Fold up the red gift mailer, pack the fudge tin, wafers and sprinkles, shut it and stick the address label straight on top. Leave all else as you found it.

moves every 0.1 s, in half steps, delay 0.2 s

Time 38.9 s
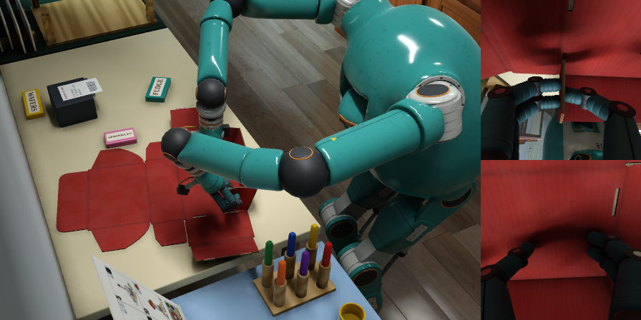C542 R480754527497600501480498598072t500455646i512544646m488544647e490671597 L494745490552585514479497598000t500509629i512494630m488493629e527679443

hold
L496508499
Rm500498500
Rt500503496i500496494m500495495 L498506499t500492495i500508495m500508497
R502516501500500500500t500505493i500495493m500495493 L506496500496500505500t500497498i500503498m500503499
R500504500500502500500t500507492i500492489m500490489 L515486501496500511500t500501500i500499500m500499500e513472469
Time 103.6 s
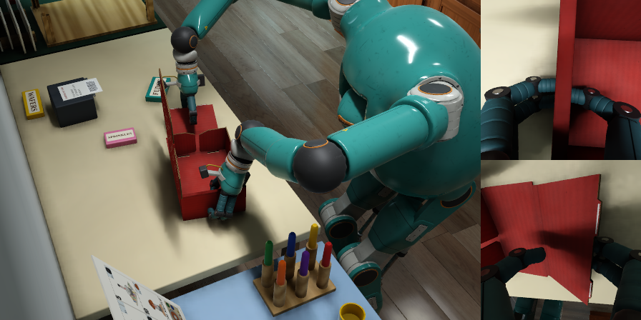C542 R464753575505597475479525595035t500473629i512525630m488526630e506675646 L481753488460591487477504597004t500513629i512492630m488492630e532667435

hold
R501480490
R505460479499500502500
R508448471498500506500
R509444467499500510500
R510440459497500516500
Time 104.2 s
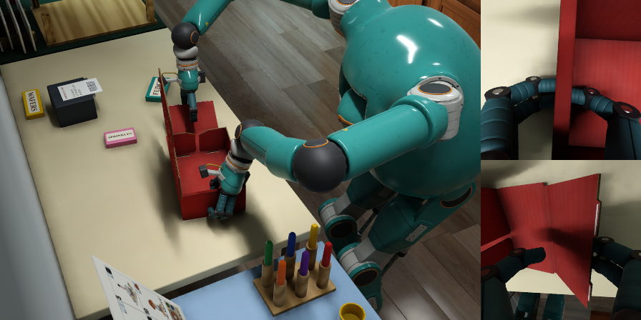C542 R465747572504597475479526594036t500473629i512526631m488526631e506674646 L481753488460591487477504597004t500513629i512492630m488492630e533667435

R512438453495500520500
R514442448496500518500e494472487
R515446439497500516500e486474474
R516456431499500510500m500499500
R515466427500500506500
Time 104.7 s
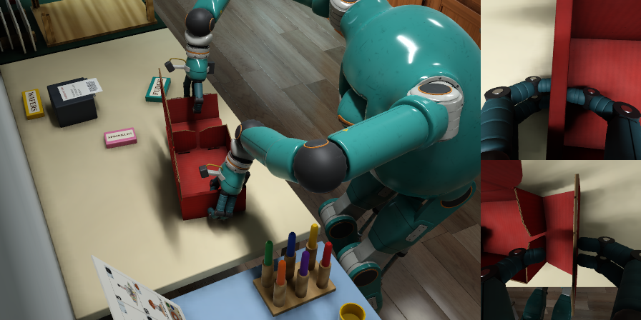C542 R467732561490595472476525594036t500473629i512527631m488527631e505667645 L481753488460591487477504597004t500513629i512491630m488492630e533667434

R516476423
R517482421
R516492425
R514500435m500498499
R504502482m500498499e496494488
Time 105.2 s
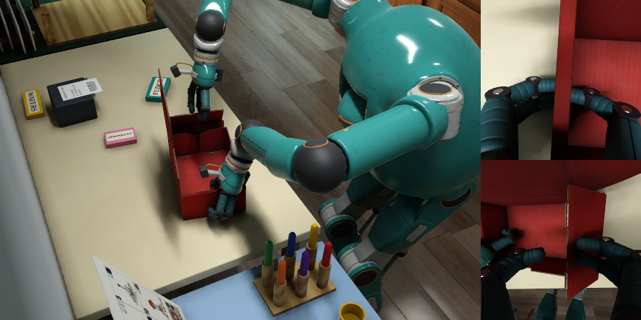C542 R472723538485595471474524594037t500473629i512526631m488527631e498664630 L481753488460591487477504597004t500513629i512492630m488492630e533667435

R493500533
R488498559m500498500
R487498561m500499501
R488506557
R489512556t500496500i500504500m500505501
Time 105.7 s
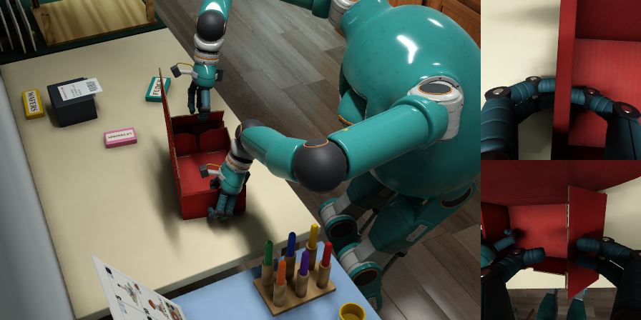C542 R472723541485595471474524594036t500473629i512526631m488525630e497664629 L481753488460591487477504597004t500513629i512492630m488492630e533667435

R489516556t500491505i500513509m500515510 Lm500515490
R488514553t500488511i500511511m500517513
R487504555502502501500t500489511m500515511
R489492556504504499500i500505505
R489486556504506499500i500503502m500500501
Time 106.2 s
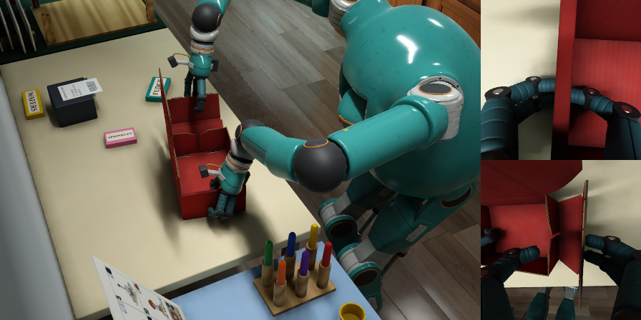C542 R468726557485595471474524594059t500463637i512538640m488540641e504665642 L481753488460591487477504597004t500513629i512492630m488492630e533667435

R489486556504506499500t500498501m500497499
R490488554504504499500t500499500e523482525
R489492549
R490496545
R492500542
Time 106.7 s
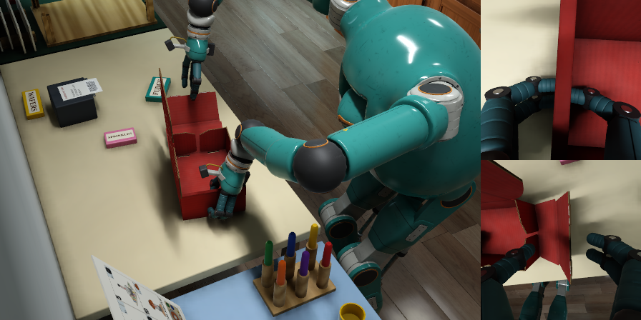C542 R465722572484596475479521595066t500457642i512541643m488541643e511662651 L481753488460591487477504597004t500513629i512492630m488492630e533667435

R493500525500502500500
hold
hold
hold
hold
R494508530
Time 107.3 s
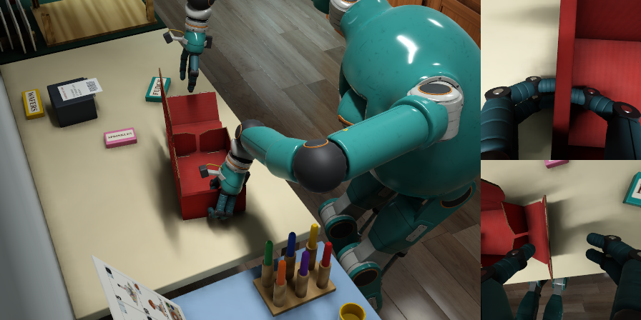C542 R464722579484596476479521596066t500458642i512541643m488541643e515661655 L481753488460591487477504597004t500513629i512492630m488492630e533667435

R487520557
R488540547
R494552517
R500552489
R505542472
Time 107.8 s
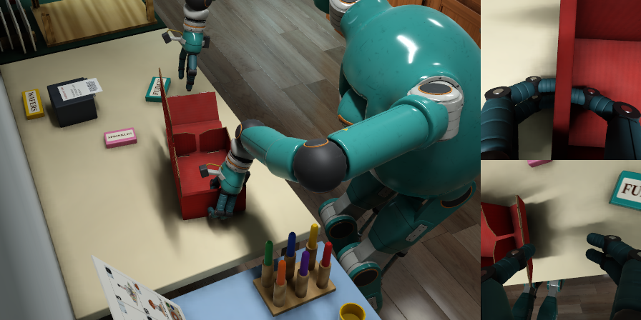C542 R462729587484596476479521596066t500458642i512541643m488541643e519662658 L482753488460591487477504597004t500513629i512492630m488492630e533667435

R511522455
R513502443t500502499
R513488439t500504500i500497500m500497500e468498465
R512482441t500510499i500493499m500493499 Le499496502
R512478441502500501500t500517497i500486498m500486498
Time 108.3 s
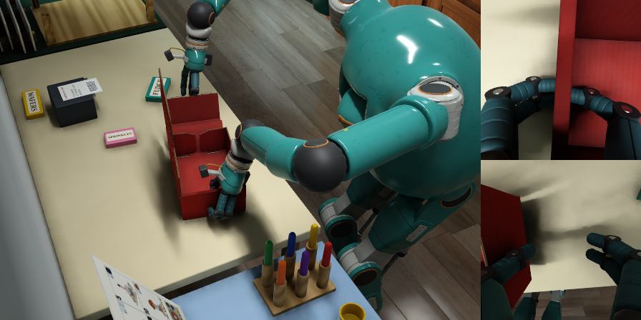C542 R464735576484596475479521596065t500459642i512541643m488541643e513666654 L481753488460591487477504597004t500513629i512492630m488492630e533667435

R512478441t500518495i500486497m500486497
R514484441504500499500t500519493i500485496m500485496
R512484441t500512494i500490496m500490496
R512490441504498501500t500505497i500495498
R511500444t500498499i500500499m500500499
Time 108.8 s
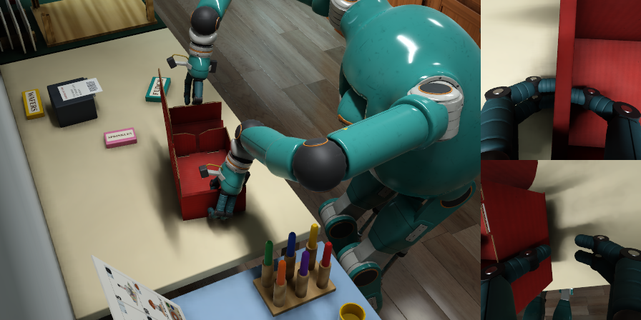C542 R467730560484596478479519596025t500482636i512523639m488523639e505665644 L481753488460591487477504597004t500513629i512492630m488492630e532667435

R510510448498500499500t500477501i500512494m500512494
R510518455494502498500t500468503i500517501m500517501
R508524465t500469501i500515502
R507528473498500499500t500478499
R505532479t500487499
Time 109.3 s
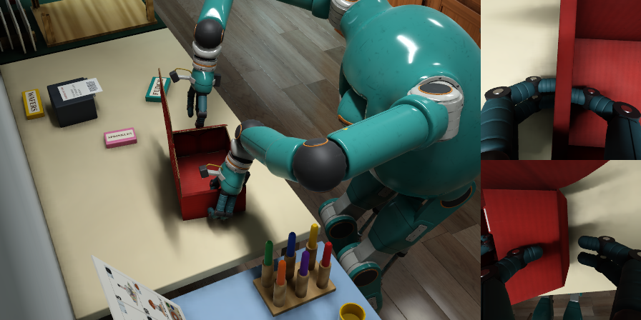C542 R470732546484596477480520596051t500464636i512532636m488532636e498667633 L481753488460591487477504597004t500513629i512492630m488492630e532667435

R503534484t500497497i500499497m500499497
R502534488504500501500t500503498
R501532492506500502500t500507498
R500530494509500503500t500508499
R499530497512500502500t500511498i500496495m500496495
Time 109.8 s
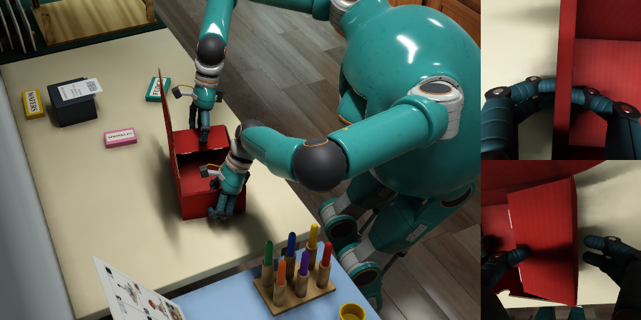C542 R471740541484596478479519596067t500452632i512535636m488535635e496672627 L481753488460591487477504597004t500513629i512492630m488492630e532667435

R498530499510500501500t500512498i500495496m500495496
R497528501508500503500t500505503i500495496
R499526504508500503500i500496499m500496499e495502483
R499524504508500503500i500496500m500494500
R499516502507500505500i500495500
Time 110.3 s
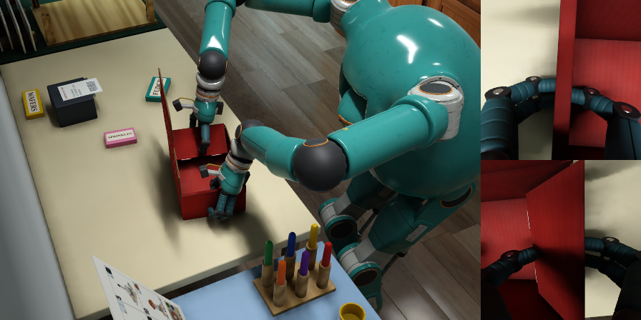C542 R471747541482597485479511597050t500464631i512531631m488531631e494675622 L481753488460591487477504597004t500513629i512492630m488492630e532667435

R499508502i500495500m500495500
R499502502501500503500i500495500m500501500
Rt500506498i500498499m500497499
Rt500516492i500493496m500491496
Rt500524489i500487494m500485494
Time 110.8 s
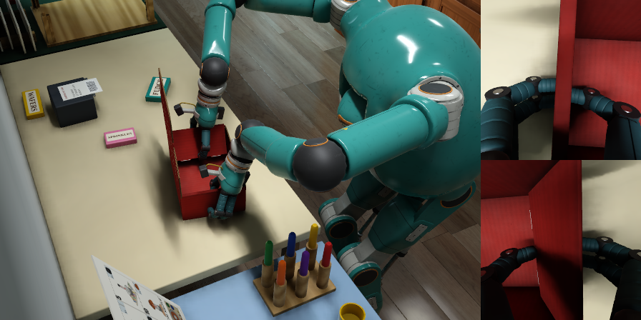C542 R471751542479597490479506598046t500462634i512525631m488526631e493675620 L481753488460591487477504597004t500513629i512492630m488492630e532667435

Rt500521489i500486493m500485493
Rt500514493i500484494m500484493
R501500496501500503500t500511496i500485495m500484494
R501500496502500505500t500511496i500486495m500485494
R502500494502500507500t500512495i500486495m500485494
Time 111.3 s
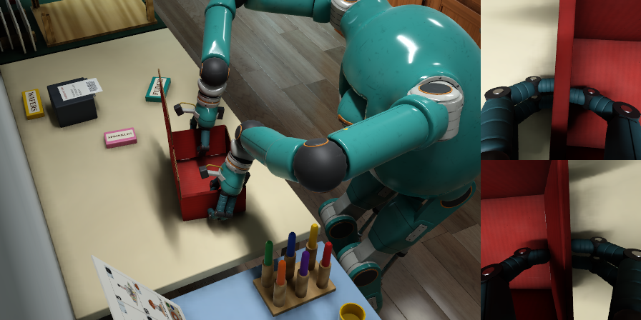C542 R471751542479597490479505598020t500480627i512517627m488517628e493675620 L482753487460591487477504597004t500512629i512492630m488492630e533667435

R502500494500500506500t500513494i500485494m500484494
R502500494501500504500t500513494i500485494m500484494
R502500494501500504500t500513493i500484493m500484493
R503500492500498506500
R503500492502498507500 Lt500484490i500515491m500516489
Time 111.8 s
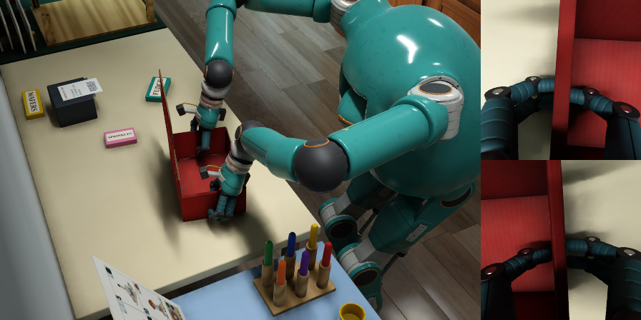C542 R470752543474596493479502598012t500483629i512512629m488512628e493675620 L482753487460591486477505597004t500512629i512491630m488491630e533667434

R503502492502500507500
R503502492t500512493
R502502494499500504500i500487492
R502504494498500506500
R502504494
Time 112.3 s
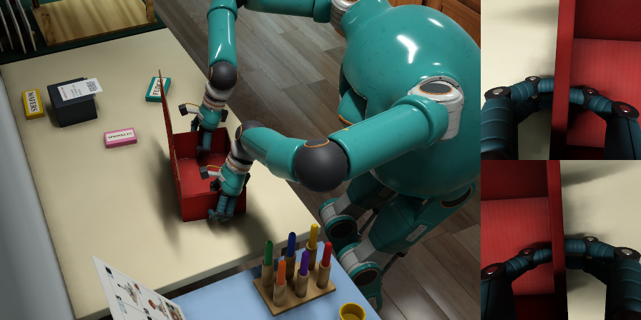C542 R470752543469595494479499598009t500484628i512510629m488510628e493675619 L482753487460591486477505597004t500512629i512491631m488491631e533667434

R502504494501498504500
R501506496501500504500
R501506496498500506500t500510495i500488492
R501506496
R501508496501500504500
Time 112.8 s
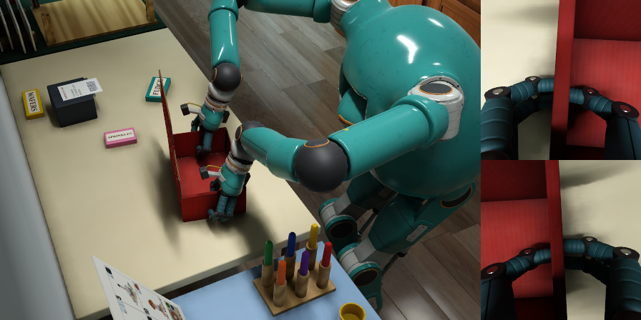C542 R470752544465594494479498598007t500485628i512509628m488509627e493676619 L482753487460591486477504597004t500512629i512491631m488491631e533667434

R501508496501500504500
R501508496499498504500i500489492m500490496
R503508497498498506500
R503508499500500506500
R503510499t500512495i500485491m500486496
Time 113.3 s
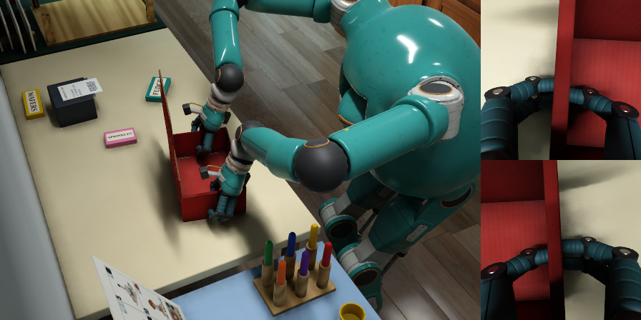C542 R470753544461592494478498598005t500486628i512508627m488508626e493676619 L482753487460591486477504597004t500512629i512491631m488491631e533667434

R503510499501500504500
R502512501501500504500
hold
hold
R501514498500500500500
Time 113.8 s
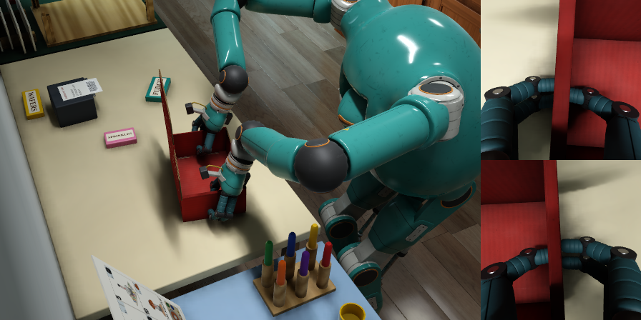C542 R470752544457590494479497598004t500486628i512507628m488507627e493677620 L482753487460591486477504597004t500512629i512491631m488491631e533667434

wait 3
R500514500502500501500t500511496i500487490m500488494 Lt500486491i500514491m500515489
R500514500504500501500t500507499i500489492m500491496 L498498506t500489493i500512493m500513491
R501516498506500502500t500505500i500490493m500492497 L499498504t500492495i500510494m500511492
R501516498506500500500t500504500i500491494m500493498 L499500502t500493496i500509495m500510493
R501516498506498500500t500504500i500492495m500495499 Lt500494497i500508496m500509494
R503516499506498500500t500503500i500493496 Lt500495497i500507496
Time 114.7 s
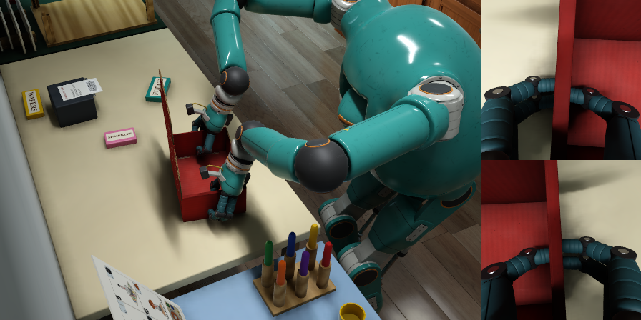C542 R470753544456590496479494598004t500485629i512507628m488507627e493677618 L482753487460591487477504597004t500512630i512491631m488491630e533667434

Ri500494496 L499498504m500508495
Ri500494497m500496499 Li500506496m500507495
Lt500495498i500506497
Rt500502499
R503514499i500495498 Lt500496498i500505497
R503520499 Lm500507496
R503524499503500499500m500497499
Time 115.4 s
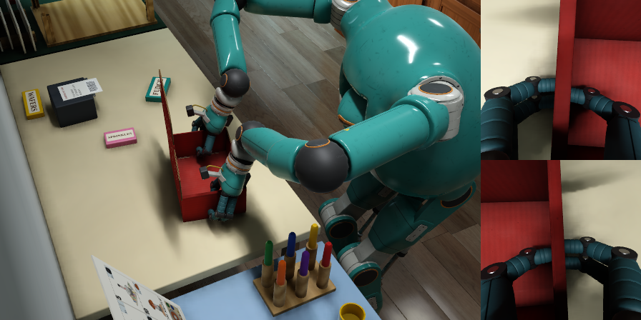C542 R469753544455589498478491597005t500484629i512507627m488506628e492677617 L482753487460591487477504597005t500513630i512491631m488491630e533667434

R503524499
R503524499502500501500
R503530499
R503534499t500504498i500498502m500498501
R502534501
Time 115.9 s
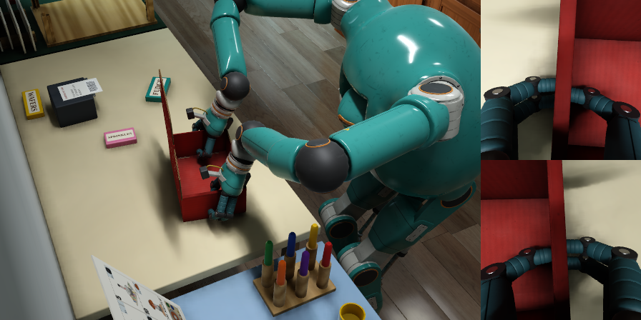C542 R469755545455589499479491597005t500484629i512507627m488506627e492678616 L482753487460591487477504597005t500513630i512491631m488491630e533667434

hold
hold
R499532502
R499536502503500503500
R499540502
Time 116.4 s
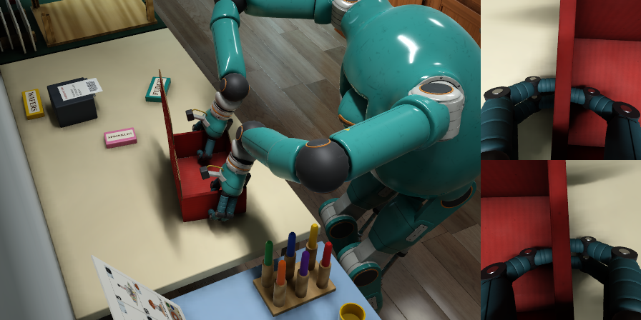C542 R470756544456590499479491597005t500485628i512508630m488507629e492679616 L482753487460591487477504597005t500513630i512491631m488491630e533667434

R499542502
hold
Rt500502499i500497499m500497499
Rt500501500i500499500m500499500
Rt500499500i500501500m500501500
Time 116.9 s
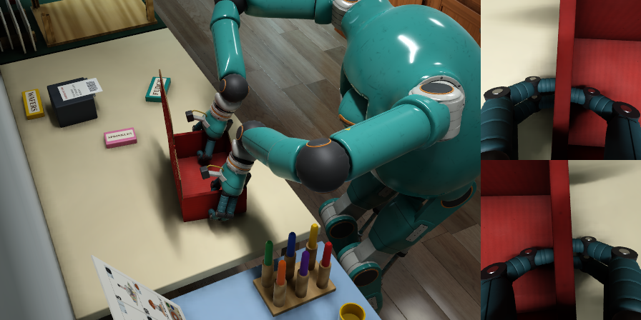C542 R470757544457590499478491597005t500486628i512508630m488508629e492679615 L482753487460591487477504597005t500513630i512491631m488491630e533667434

R499540504t500497500i500502500m500502500
R499540504t500496500i500503500m500503500
Rt500495500i500503500m500503500
Rt500499500i500503500m500503500
hold
Rt500501501i500504500m500504500
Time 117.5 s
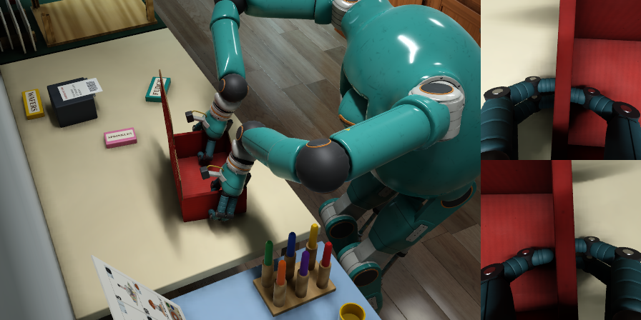C542 R470757544458591498477491597013t500482628i512512630m488511630e492679616 L482753487460591487477504597005t500513630i512491631m488491630e533667434

hold
Rt500500501
Rt500500501m500502501 L497500503
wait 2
R496530505502502507500t500494500i500506500m500507500
R497520503500502506500
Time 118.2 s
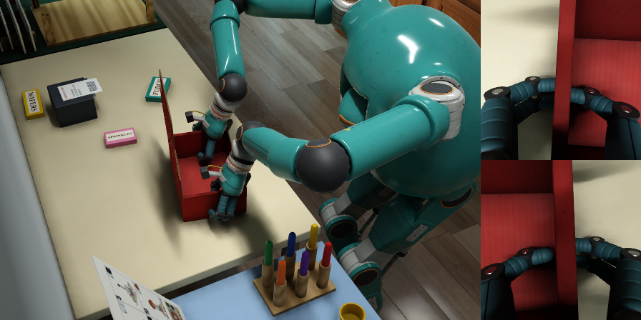C542 R470757544459591498477492597018t500482629i512517630m488516630e492679616 L482753487460591487477504597005t500513630i512491631m488491630e533667434

R497510501497502508500m500505500
R498502499496502505500
R499494497495502502500
R499486497495502502500
R499488497e500488500
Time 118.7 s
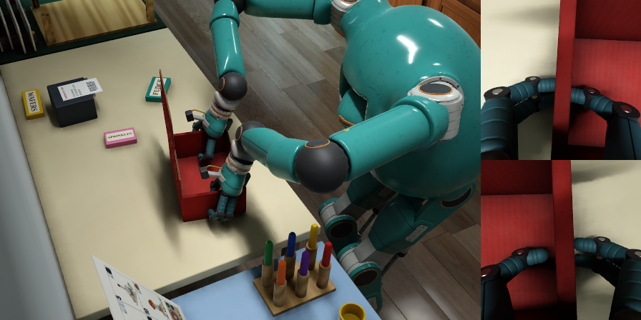C542 R470756543459591496478494597029t500476629i512522630m488522631e492679617 L482753487460591487477504597005t500513630i512491631m488491630e533667434

R501496498
hold
hold
hold
hold
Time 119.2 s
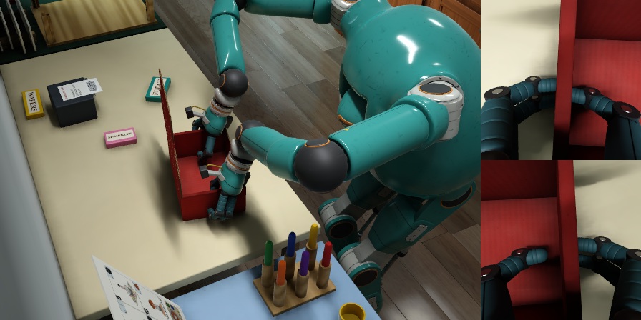C542 R470754543458591495479496598030t500476629i512523630m488522631e492677617 L482753487460591487477504597005t500513630i512491630m488492630e533666434

hold
R501504498 Li500505498m500505496
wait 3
R499468502499500491500 Lt500497499i500502499m500503499
R498436506497498484500t500497500i500504500m500504500 L500500500t500501500i500501500m500500501
R499422510498498480500t500495500i500505500m500506500 L500498500t500502500i500499500m500499500
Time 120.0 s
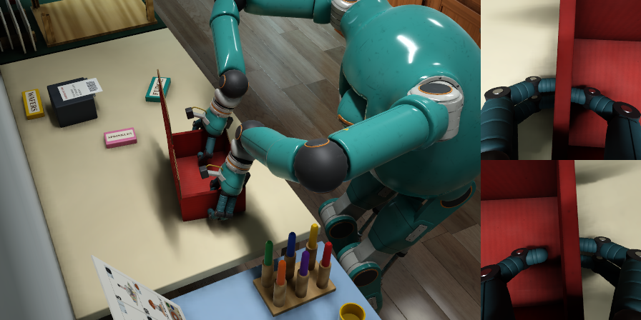C542 R470755543458591495479496598030t500476629i512523630m488522631e492678617 L482753487460591487477504597005t500513630i512491631m488492630e533666434

R501422515501500479500m500505500 Lt500503500i500497500m500497500
R502418524503500480500 L500498500t500503499i500496499m500496499
R504424531505500480500 L500494500501500498500t500499499i500500499m500500499
R504454520502500488500i500501500 L499466502505500493500t500506500i500491500m500492500
R502486507 L497438503508500488500t500503500i500495500m500495500
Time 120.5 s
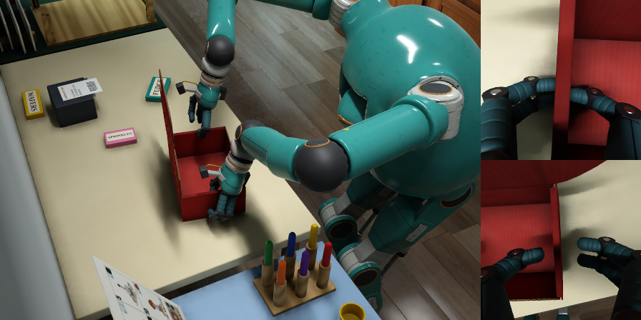C542 R471734546474596494478500597039t500471629i512527630m488528631e495666623 L481752487460591487477504597011t500517630i512489631m488489631e533666434

L498424499508500482500t500511500i500487500m500487500
L503422492507500479500t500510501i500488500m500488500
L510420482507500481500t500508501m500490500e526452486
Re499496496 L517424476507500481500
L512452483t500501500
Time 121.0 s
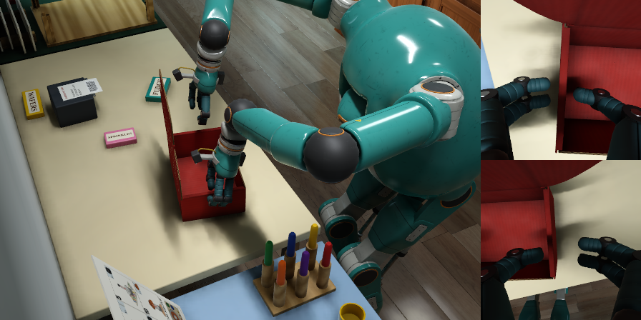C542 R471728549479598495478500597040t500471629i512528630m488528631e496663626 L482736487472596493478501597031t500526630i512477631m488478630e537657432

Lt500500499
L500502500499500497500
hold
hold
hold
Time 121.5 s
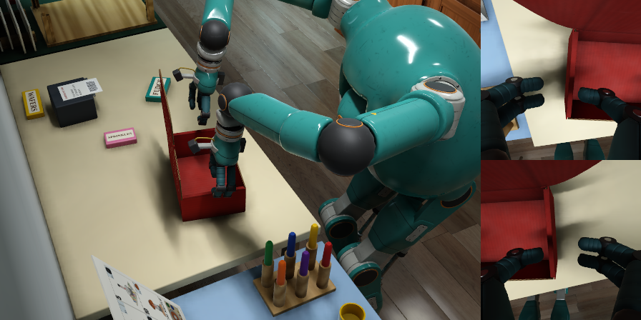C542 R471728549479598495478500598040t500471629i512528630m488528631e496662625 L484726484480598495478500598040t500529630i512472631m488472630e541651429

hold
R498500499 L498502499
hold
L500502500
hold
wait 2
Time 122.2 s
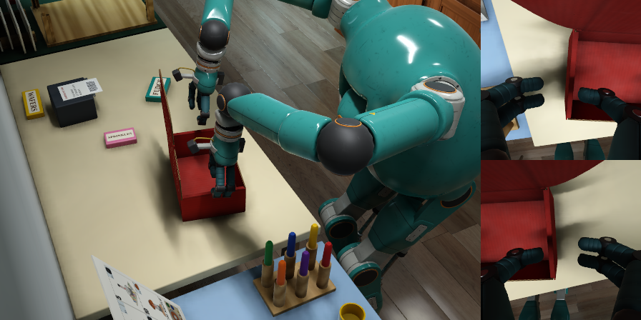C542 R471728549479598495478500598040t500471629i512528630m488528631e496662625 L484726484481598495478500597040t500529629i512472631m488472630e541652430

Rt500495506i500505506m500505506
Rt500484514i500519514m500520514
Rt500470517i500535516m500535516
Rt500464511i500539510m500539510
Rt500473504m500526503
Rt500482499i500513499m500512499
Rm500503499
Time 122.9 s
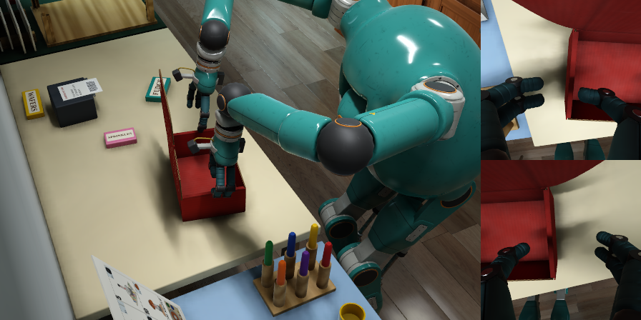C542 R471728549479598495478500598102t500443647i512561647m488562648e496662625 L484726484481598495478500598040t500529629i512472631m488472630e541652430

hold
R500498506501498498500t500504500i500496500m500497500 L501494498
R494494534503484499500t500512500i500488500m500488500 L505460493
R488490564503470499500i500488500 L512426485t500499500i500501500
R486488576501466498500t500509499i500489499m500490499 L528432463503500499500t500497499i500502499m500502499
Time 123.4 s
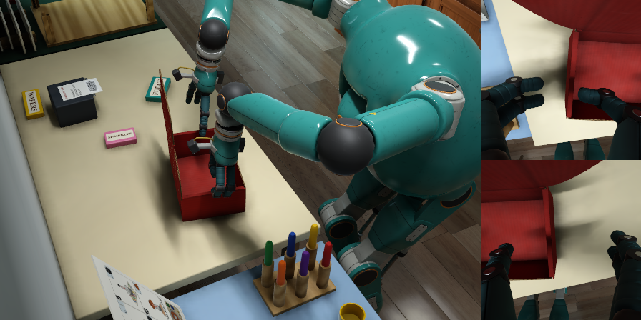C542 R471728550480598495475500597126t500428646i512571647m488571647e496662626 L485725483481598495478500597040t500529629i512472631m488472630e541651429

R484490577501464498500t500507499i500489499m500490499 L547458438506500496500t500499500i500501500m500500501
R479494573503464499500t500506500i500489500m500489500 L556478424508500496500t500498499i500502499m500502500
R474496569503464499500t500506500i500495500m500490500e534492548 L557486421508500496500t500496499i500503499m500503499
R465500570503464499500t500507500i500494500m500494500 L559488421506502496500t500494498i500505498m500505498
R461502569502464501500t500508500m500496500 L559488423506502496500t500501501i500500501m500500501
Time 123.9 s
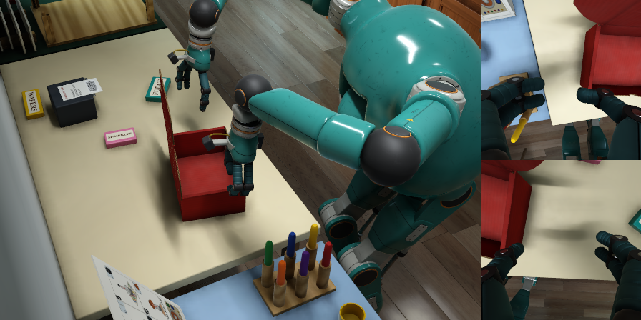C542 R466726571484598491445499584094t500442646i512553646m488553647e505661643 L496712469482598499478497597037t500527629i512474630m488473631e556647419

R460506566501464498500t500498500i500497500 L559490423506500496500m500498501
R456506565503464499500t500501500i500494500m500495500 L559488421506500496500
R456506565503464499500t500503499i500499500m500499500 L559488421506502496500m500499500
R456506565502464501500t500502499i500499500 L557488422506502496500
R456508565502464501500t500503500i500502500m500502500 L557488421506500494500
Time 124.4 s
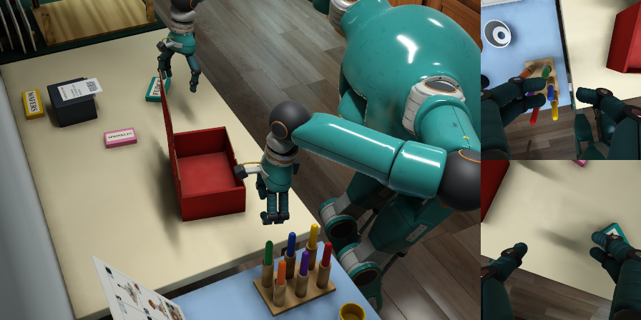C542 R455727589489599487420499560083t500446646i512547646m488547647e511662651 L512708447485599505479491597036t500527630i512475631m488474630e583650408

R458508566503464499500t500502500 L559488421506500496500
R456506565503462499500 L559488423506500496500
R457506563503462499500e489506488 L555490428504500495500e560514504
R457508563502464501500e484504484 L532494456
R458506559502466501500
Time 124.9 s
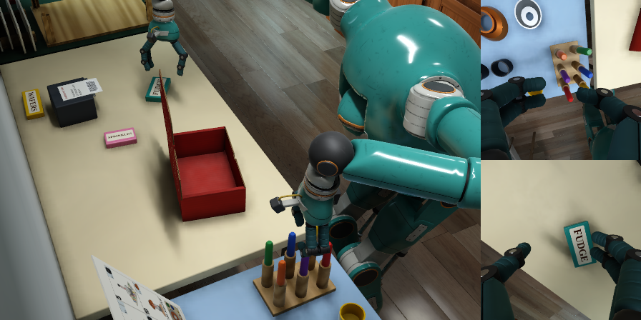C542 R443728608496599486404500530080t500451645i512548646m488548647e511665652 L529705426489599511479487597036t500527630i512474631m488474630e607652407

R475504540502480501500 L498500499501500498500
hold
R500500500502498501500
hold
L500500500
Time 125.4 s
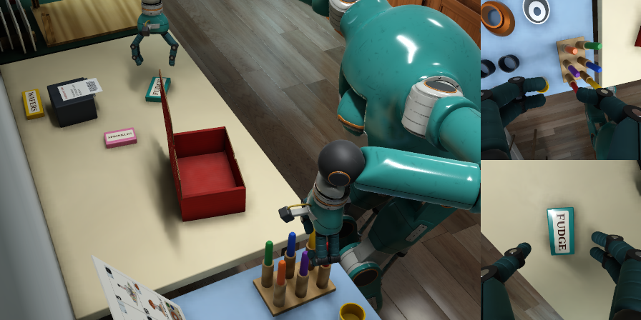C542 R436730618499599486401500511080t500451645i512548646m488548647e508666649 L531704422490599512479486597036t500527630i512474631m488474630e611654407

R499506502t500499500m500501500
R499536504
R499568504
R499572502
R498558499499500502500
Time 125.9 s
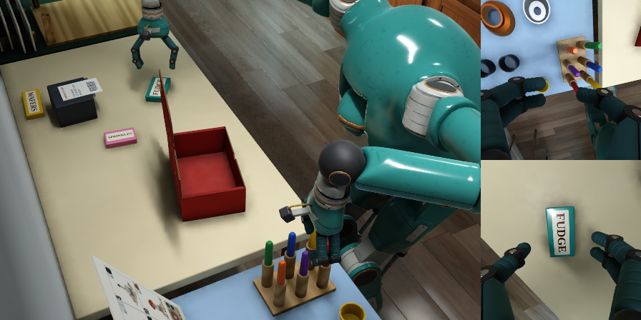C542 R436733618499599487401500510080t500451645i512548646m488548647e508668649 L531704422490599512479486597036t500527630i512474631m488474630e611654407

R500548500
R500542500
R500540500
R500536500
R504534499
